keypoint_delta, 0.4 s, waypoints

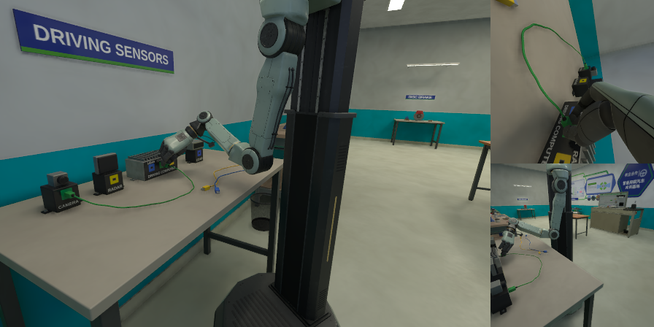R -349 286 1035, -57 78 25, -46 -4 -89, 2, tips 21 42 149, 21 72 150, 9 54 75, -13 52 67. Base. Camera 351, 1 26 96, 100 -3 0

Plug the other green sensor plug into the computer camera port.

R494501501496498500500499508t501518494i503483494m500499501r500499500 B500500500
